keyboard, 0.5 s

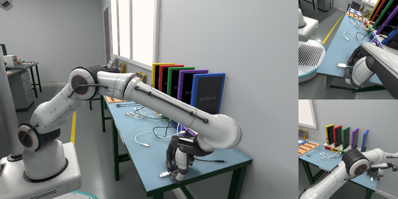R 91 453 510, -25 97 -4, -15 0 99, 8, tips 25 45 154, 25 88 156, 9 62 105, -14 57 94, -30 55 85. Base. Camera 452, 1 30 95, 100 -2 0

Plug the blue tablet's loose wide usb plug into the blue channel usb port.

> f2 x8 thumb -1 6 0 index 0 -7 0
